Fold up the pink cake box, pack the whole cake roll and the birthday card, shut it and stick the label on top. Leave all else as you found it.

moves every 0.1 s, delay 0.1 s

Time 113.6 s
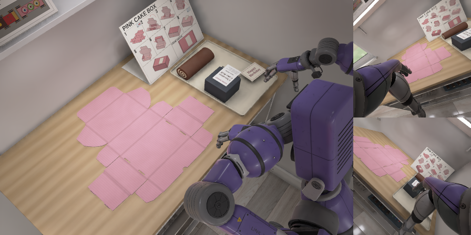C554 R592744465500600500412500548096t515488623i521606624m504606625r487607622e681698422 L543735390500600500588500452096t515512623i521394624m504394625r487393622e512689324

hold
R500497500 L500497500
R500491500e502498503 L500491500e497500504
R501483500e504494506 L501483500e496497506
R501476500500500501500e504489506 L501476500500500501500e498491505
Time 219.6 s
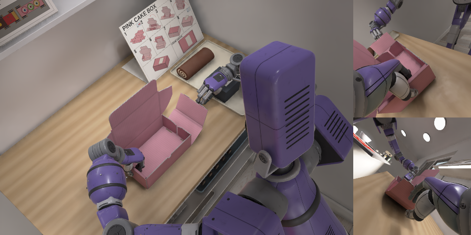C554 R518776469445577466447437443026t515526624i523567625m507567625r490541566e607744454 L452785395491599492421488440004t516466624i523445624m506448623r490457556e457734318

R481509481
R483502482499498499500
R482493481498497498500e492499502
R481487480497496497500e489496504
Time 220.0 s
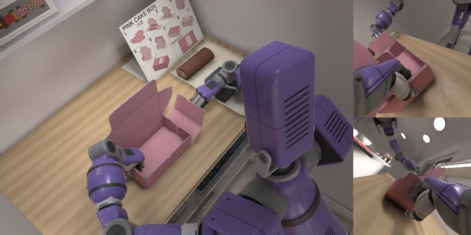C554 R511780461447576462449436443026t515526624i523567625m507567625r490541566e603748452 L452785395491599492421488440004t516466624i523445624m506448623r490457556e457734318

R479486479497495496500
R478488477496494495500m499501500
R477493475497495496500
R477497475498496497500
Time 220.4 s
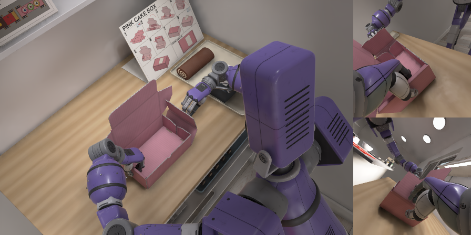C554 R502774452454577455449436442026t515526624i523567625m506567625r490541566e596747454 L452785395491599492421488440004t516466624i523445624m506448623r490457556e457734318

R478501476501498497500
R482503480504500495500m501500500
R487505485509500492500i501504502e494491505
R491507489513500488500i501504501
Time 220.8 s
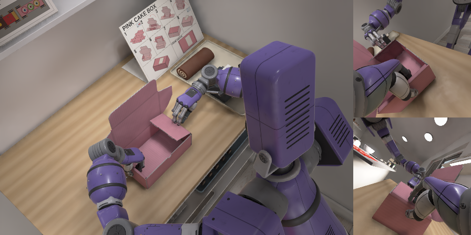C554 R494773443460579454448439440024t515526624i523565624m506566624r490541566e590748453 L452785395491599492421488440005t516466624i523446624m506448623r490457556e457734318

R494507494516500486500i500501500m500502502
R496507497516500486500
R497507498517500486500i500499500
R498509498517500487500
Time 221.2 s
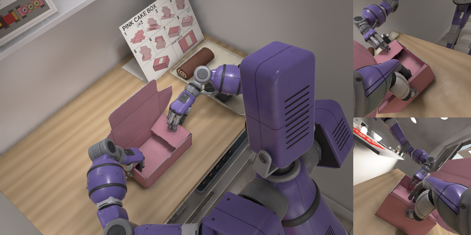C554 R492776440476593472439463430028t515526624i524568625m507569626r490541566e586742457 L452785395491599492421488440004t516466624i523446624m506448623r490457556e457735318

R498512498516500487500t501508498i500496499m500495498r500500499
R499514499514500488500r500500498
R499513499511500491500i499497499r500500497
R499512500508500493500t500505499i499498500
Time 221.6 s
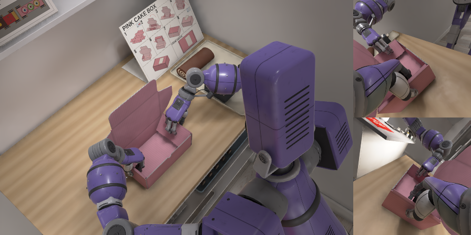C554 R492781440495600494435492425022t515529623i524566625m506566624r490541565e580737458 L452785395491599492421488440004t516466624i523446624m506448623r490457556e457735318

R499512500t500505500i499497500m500498500r500500498
R500515501502500498500t500506499i500496499
R501519501t500508498i500495499m500496500r500501500e500503499
R502521502t501511497m499495499
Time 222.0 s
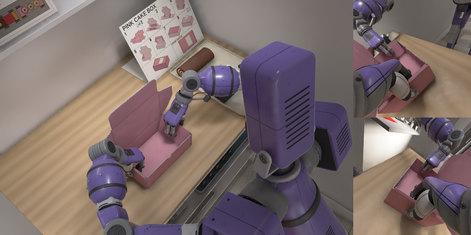C554 R491783440500600502435501424021t515529624i523565625m507565624r490541559e578736458 L452785395491599492421488440004t516466624i523445624m506448623r490457556e457734318

Rt501513496i499495499r500500503
R503514503499501497500t501515496m500495498r500499503
R503509502500501496500t501516496i499495499m500495498r500499504
R503503502t501517495
